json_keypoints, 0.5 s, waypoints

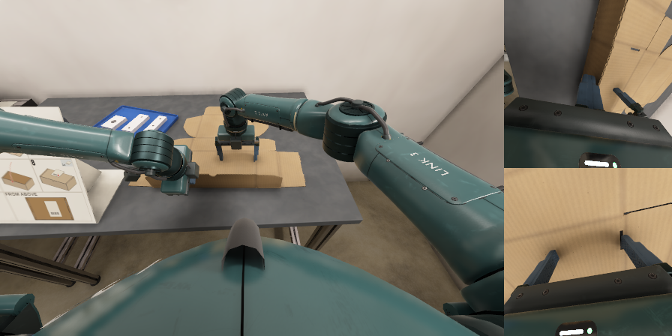R 560 30 15, 1 0 -100, -2 -100 0, 110. L 423 160 65, 39 -1 -92, 92 -2 39, 0. Base. Head -2 50. Camera 104 -3 485, 65 -2 -76, -3 -100 0
{"right": {"points": [558.0, 29.6, 134.8, 561.2, 94.4, 14.8, 558.4, -35.4, 14.9]}, "left": {"points": [376.0, 160.7, 175.7, 432.2, 159.4, 69.2, 413.8, 159.9, 61.4]}, "base": [0.0, 0.0, 0.000], "head": [-0.033, 0.866]}

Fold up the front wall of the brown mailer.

{"right": {"points": [556.5, 29.9, 121.9, 557.8, 93.8, 1.3, 556.5, -36.2, 2.5]}, "left": {"points": [436.0, 160.4, 175.8, 467.2, 159.3, 59.5, 447.4, 159.6, 55.9]}, "base": [-0.1, 0.1, 0.000]}
